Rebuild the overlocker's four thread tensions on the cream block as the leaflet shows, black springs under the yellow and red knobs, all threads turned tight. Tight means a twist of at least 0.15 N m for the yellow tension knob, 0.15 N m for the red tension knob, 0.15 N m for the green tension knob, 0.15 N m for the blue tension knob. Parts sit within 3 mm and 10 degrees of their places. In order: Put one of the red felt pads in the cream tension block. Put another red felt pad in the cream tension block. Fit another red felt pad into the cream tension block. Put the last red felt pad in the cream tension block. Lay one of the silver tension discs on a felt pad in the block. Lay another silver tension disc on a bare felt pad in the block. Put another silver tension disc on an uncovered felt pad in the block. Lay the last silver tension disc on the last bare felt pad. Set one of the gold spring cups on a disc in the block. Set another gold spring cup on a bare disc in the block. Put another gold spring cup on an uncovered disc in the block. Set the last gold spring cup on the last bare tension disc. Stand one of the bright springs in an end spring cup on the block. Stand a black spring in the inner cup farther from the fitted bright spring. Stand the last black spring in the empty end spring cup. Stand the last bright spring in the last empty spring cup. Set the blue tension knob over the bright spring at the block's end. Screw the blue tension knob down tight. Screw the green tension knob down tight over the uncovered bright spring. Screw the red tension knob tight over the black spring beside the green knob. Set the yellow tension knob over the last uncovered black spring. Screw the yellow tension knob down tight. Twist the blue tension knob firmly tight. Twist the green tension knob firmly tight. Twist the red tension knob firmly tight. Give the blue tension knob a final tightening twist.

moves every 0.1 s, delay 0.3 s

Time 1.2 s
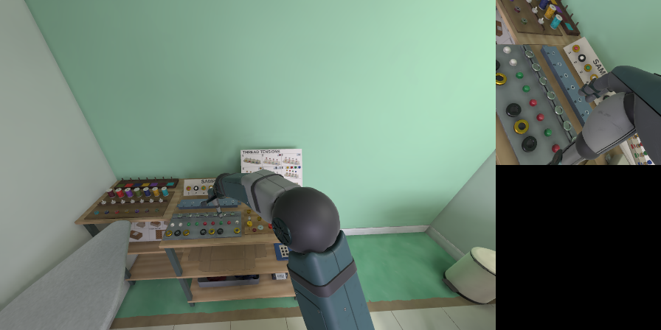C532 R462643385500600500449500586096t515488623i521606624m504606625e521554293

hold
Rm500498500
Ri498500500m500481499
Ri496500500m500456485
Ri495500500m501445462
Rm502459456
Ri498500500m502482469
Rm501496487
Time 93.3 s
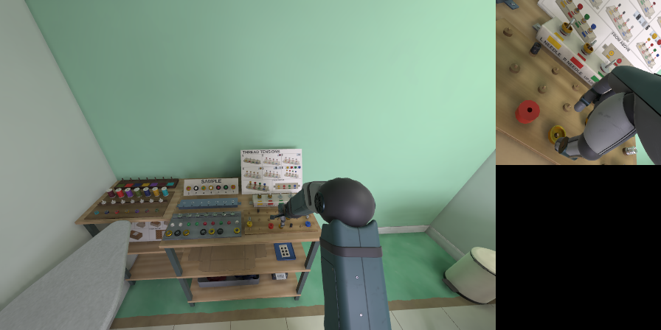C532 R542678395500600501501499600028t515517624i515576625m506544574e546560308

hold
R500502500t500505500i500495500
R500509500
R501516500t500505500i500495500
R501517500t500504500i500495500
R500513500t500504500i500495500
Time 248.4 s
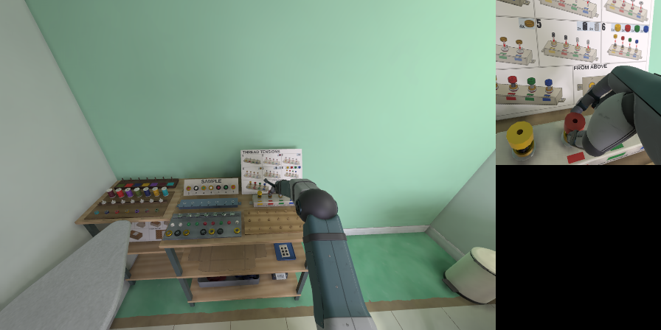C532 R532670444456585529555500583008t506532622i517565625m507544563e544583327

R502497501500500499500t500495500i499505500
R501495501497495495500t505491501i498508500m500500505
R499493502494491491500t509490501i497505499m500500506
R498491501494488489500t508495501i498501499m500500506
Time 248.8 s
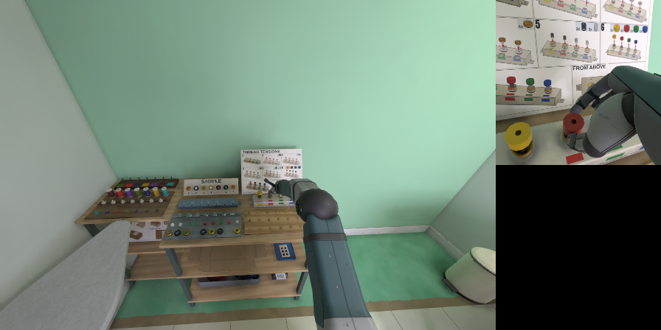C532 R533670444456585529556500583012t505529623i518568626m507543564e544582327

R500487501495488489500i499499500m500500505
R504484502495488489500t502501501m500500504
R509485502495489489500
R518490502496490490500
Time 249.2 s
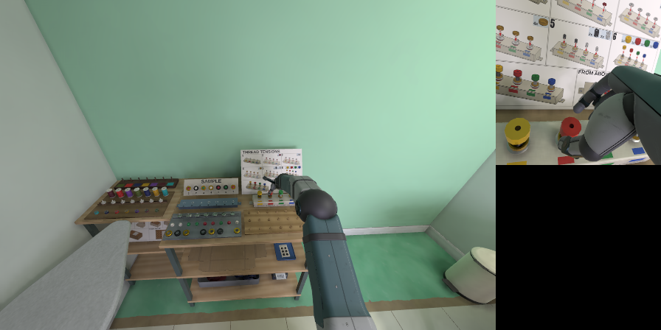C532 R533666444467593515541500591023t514520624i516573625m507543571e544583327

R526495502497491490500
R531498502497491490500
R532499502497491490500
R533500502498492490500m500501501
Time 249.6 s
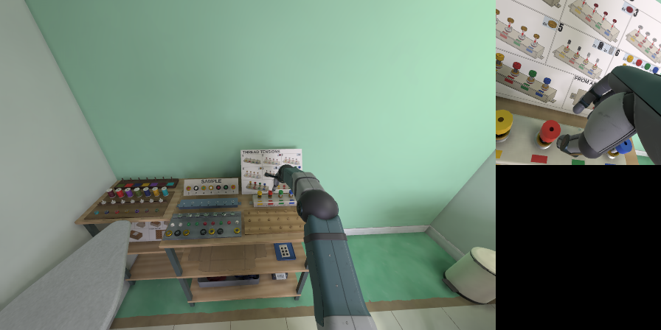C532 R541662444481598505527500596022t515521625i516572626m507543574e546585328

R533501502499492491500
R532502502499491490500
R528504502499490490500
R520509501499490490500
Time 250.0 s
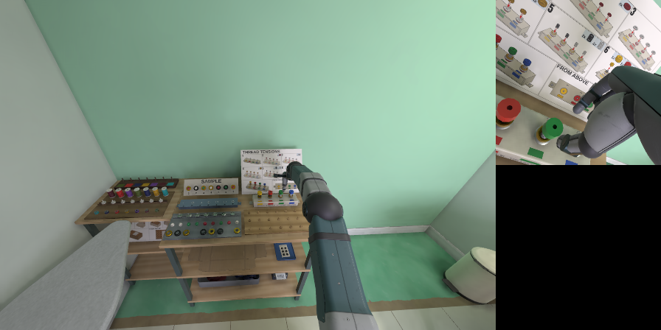C532 R556662445495600501514500599022t515521625i516572626m507544574e551589330

R511515500500489490500
R503516500501487490500
R500514500501487490500
R498511499501487490500
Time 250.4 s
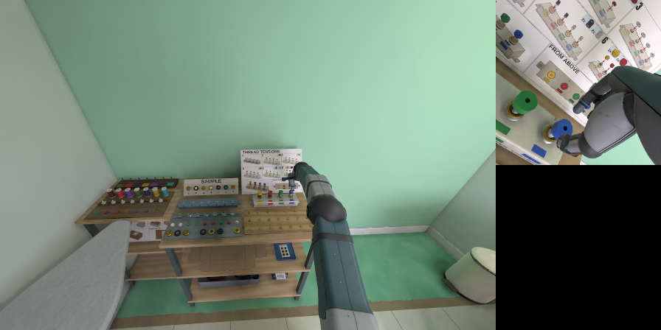C532 R565666446511599500497500600022t515521625i516572626m507544575e554593331

R498507499502487490500
R499503499501492494500
hold
R500500500500500500500
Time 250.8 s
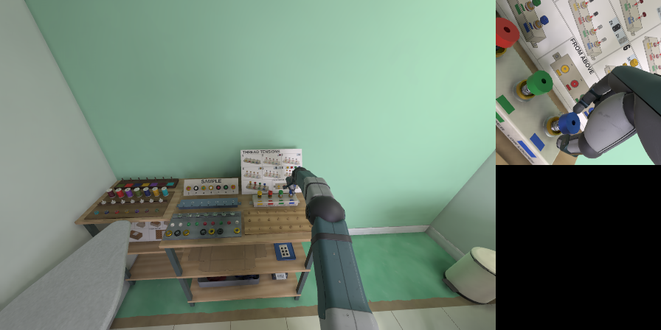C532 R565670446525597506477500597022t515521625i516572626m507544575e553593331

hold
Rt500506500i499495500
hold
Rt500506500i500494500
Rt500505500i500494500
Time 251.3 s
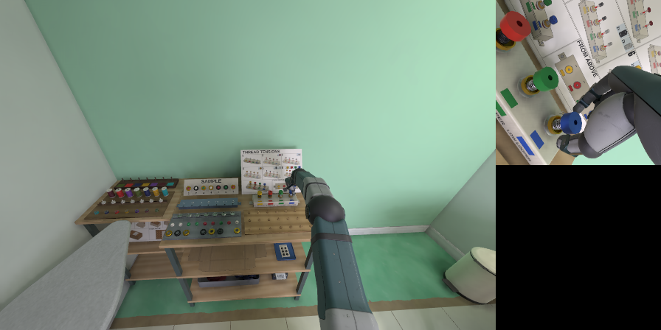C532 R565671446527596507475500597021t515522625i515571626m507544575e553592331

Rt500500499i500494500
Rt501507498i501492498m500500499
Rt502522493i504479492m500500497
Rt504535486i506467484
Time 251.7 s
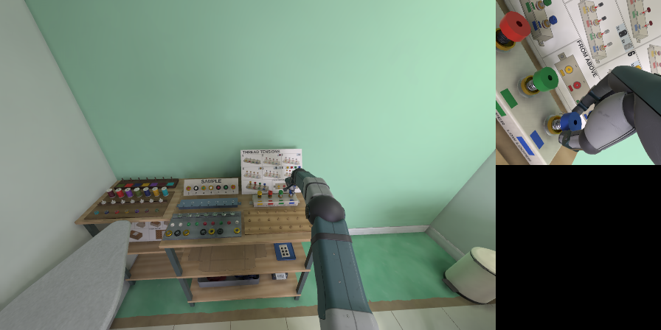C532 R565670446527596507475500597014t515526624i515566626m507544574e553592331

Rt505537483i507465482m500500497
Rt504537483i506465482m500500497
R498499500500501501500m500500497
R500499500499509507500t505536484m500500497
R501498501498518514500m500500497
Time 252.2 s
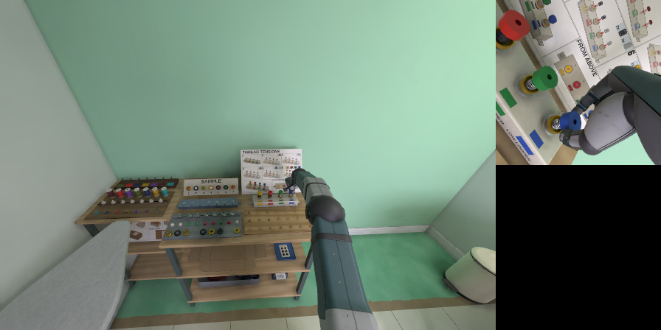C532 R565671446527596507475500597010t515529624i516564625m507544572e553592331

R502499501499522517500
R503499500500523517500t507537483m500500497
R503499499501523517500
R504499499503523516500t512536484m500500497
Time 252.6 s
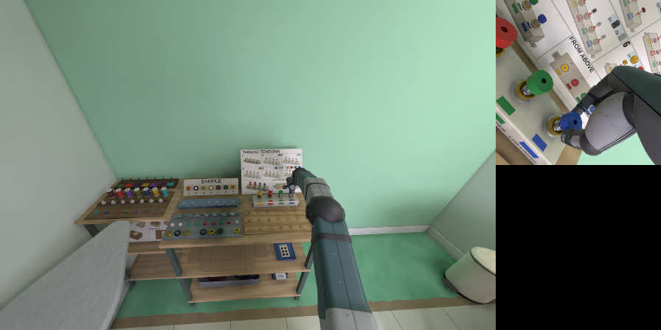C532 R565671446514599501493500600010t513529624i516564625m507544567e554594332

R504499498504523516500
R504500498506523516500
R505500497508522516500t518535484i505466483m500501499
R505500496509522516500
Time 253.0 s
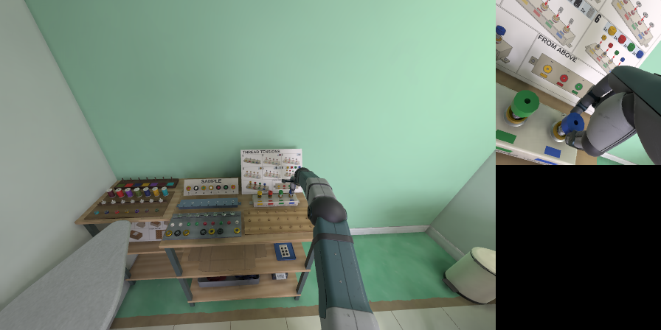C532 R565671446492600503524499597009t507530623i517563625m507544565e555594331

R505501495511522517500t522534485
R505502495513520516500
R504502496509512510500t524533485
hold
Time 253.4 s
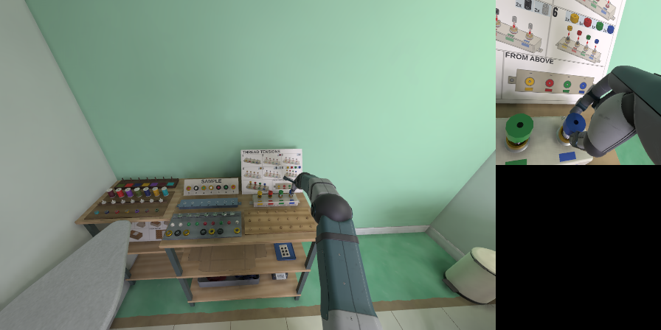C532 R565670446469592522558500582007t503533622i517564625m507545563e556587328

hold
R504500499500501501500t516525491i503471487
R504499499t507509498i500490497
R504498499t500499500i500501500
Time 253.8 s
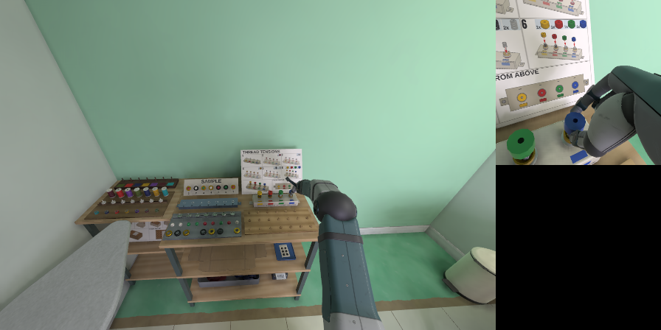C532 R565670445462585536568500573007t504533621i517565626m507545563e556585327

R504497499t500497500i500503500
R504495499t501495500i500504500
R502493499500500499500t507481502i500515499m500499505
R500491499498497497500t510481502i499512499m500499506
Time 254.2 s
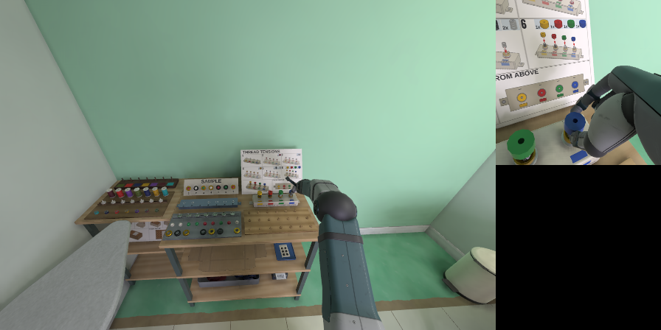C532 R565670445462585536569501573008t502533621i517567626m507545563e556585327

R500490499496494495500t509487502i498508499m500500506
R500489498495493494500i498501500m499500506
R500489497494492493500t503500501m499499505
R499490491495492493500m500499504
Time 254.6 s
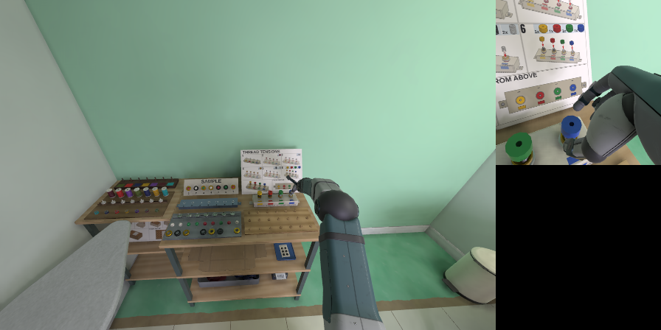C532 R566667445463587533567500574032t510515623i517580625m507544568e556583326

R498491485495492494500
R498492482495493494500t501500500m500500501
R498493481496492494500
R499494480496492494500
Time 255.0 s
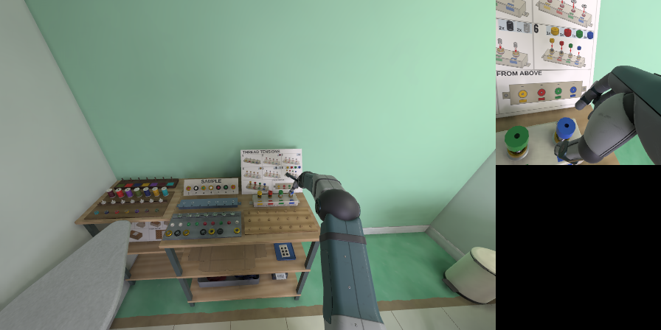C532 R566663441469593522558500582034t514513624i515580625m506543574e556579324

R499494478496492494500
R498495477496492494500
R498495477497492494500
R498496479497492494500
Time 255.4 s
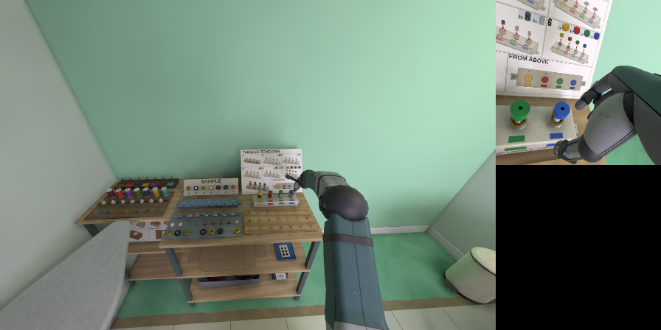C532 R566660432476596513548500588034t515513624i515580625m506543574e555572319

R498497482497492494500
R498497483497492494500
R498497483497492494500
R499497486498491494500
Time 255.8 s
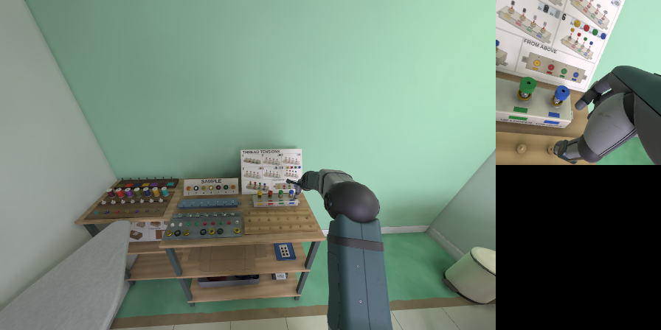C532 R565658424483598508538499593034t515513624i515580625m506543574e555566314

R499498491498491494500
R498499492498491494500
R498498492498492495500
R499499495499495497500
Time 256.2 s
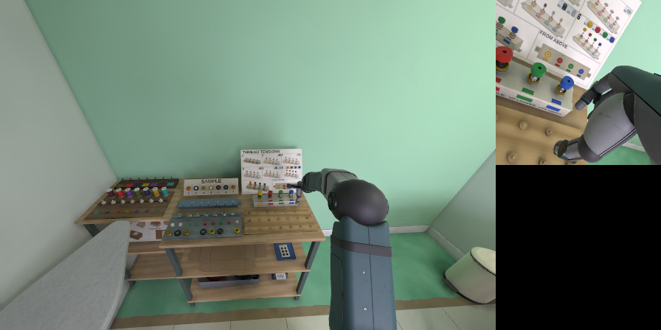C532 R565657416493600502524499597034t515513624i515580626m506543574e554562309

hold
R500500500500500500500
hold
hold
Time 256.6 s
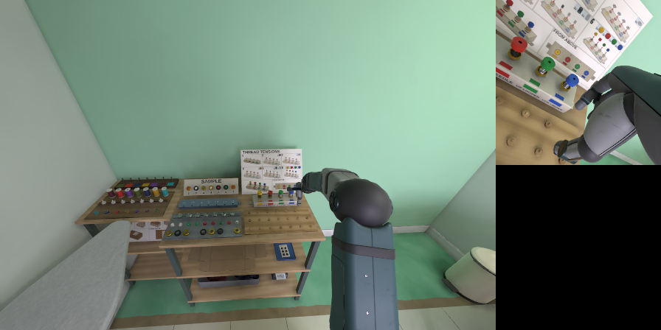C532 R565656413500600500515500599034t515513624i515580626m506543574e553561308

hold
hold
hold
hold
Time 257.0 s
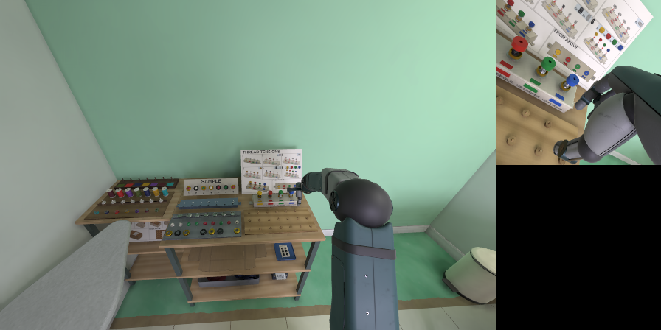C532 R565656413500600500515500599034t515513624i515580625m506543574e553560308

hold
hold
hold
hold
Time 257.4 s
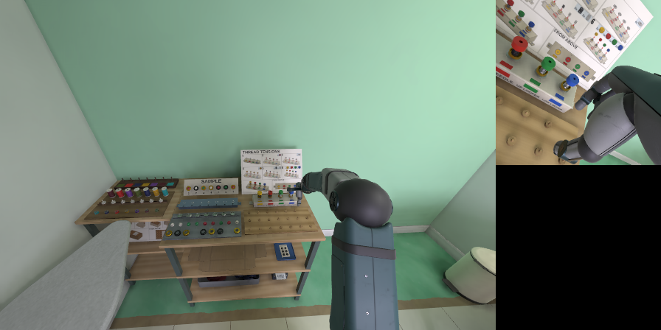C532 R565656413500600500515500599034t515513624i515580626m506543574e553560308

hold
hold
hold
hold
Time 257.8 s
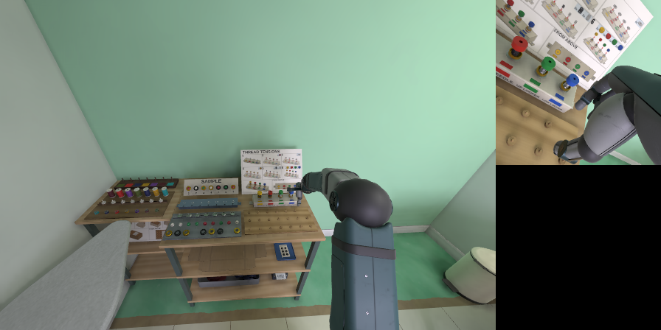C532 R565656413500600500515500599034t515513624i515580626m506543574e553560308

done
